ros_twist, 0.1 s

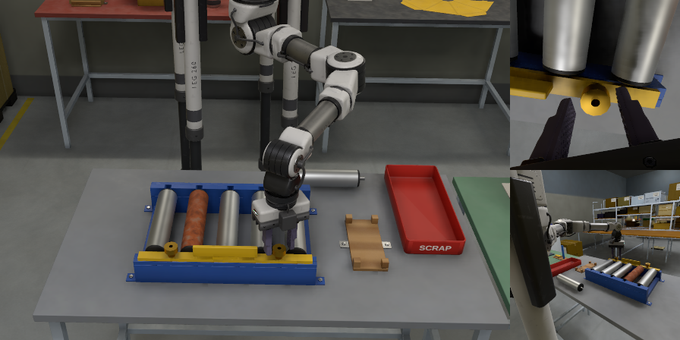R 849 -99 105, 0 0 -100, -12 99 0, 43. Base. Camera 1815 -417 989, -80 22 -56, 25 97 1

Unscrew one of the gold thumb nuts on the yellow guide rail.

twist: {linear: {x: -0.010, y: 0.002, z: -0.024}, angular: {x: 0.00, y: 0.00, z: 0.00}}
gripper: {position: 0.040}
cmd_vel: {linear: {x: 0.000, y: 0.000}, angular: {z: 0.00}}
